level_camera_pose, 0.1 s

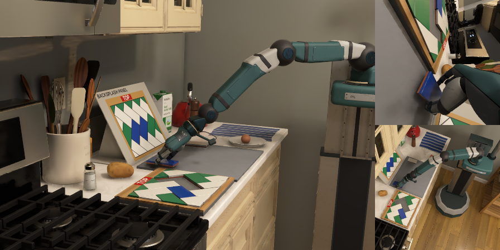R -73 505 1814, -49 79 36, -59 0 -81, 31, tips 15 16 124, 15 81 125, 7 44 68. Base. Camera 540, 1 20 98, 100 -3 0
R482626703451579536441500419031t500500500i500500500m500500500 B500500500

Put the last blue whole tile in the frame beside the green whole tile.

R482624703451579536441501419017t500510499i501490499m500500498
